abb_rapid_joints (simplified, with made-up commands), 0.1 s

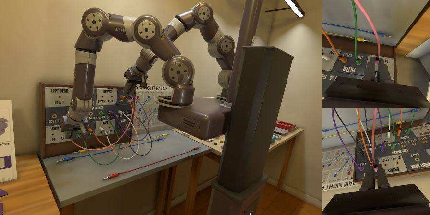R joints -60 33 2 105 112 -37 -65, 408 168 335, 64 1 -77, -1 100 0, 12. L joints 47 45 31 101 -50 -38 3, 428 426 130, 64 0 -77, 1 100 0, 12. Torso joints 830. Base. Camera -372 647 456, 72 -66 -21, -65 -75 12
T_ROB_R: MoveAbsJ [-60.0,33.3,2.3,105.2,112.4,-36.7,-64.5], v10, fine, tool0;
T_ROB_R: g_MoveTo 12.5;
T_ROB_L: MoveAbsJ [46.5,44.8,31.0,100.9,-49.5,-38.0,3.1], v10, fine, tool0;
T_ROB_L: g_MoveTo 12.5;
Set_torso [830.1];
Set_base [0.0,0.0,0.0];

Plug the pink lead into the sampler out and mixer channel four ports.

T_ROB_R: g_MoveTo 0.5;
T_ROB_L: MoveAbsJ [46.2,45.0,31.4,100.7,-48.6,-38.0,2.4], v30, fine, tool0;
T_ROB_L: g_MoveTo 0.5;
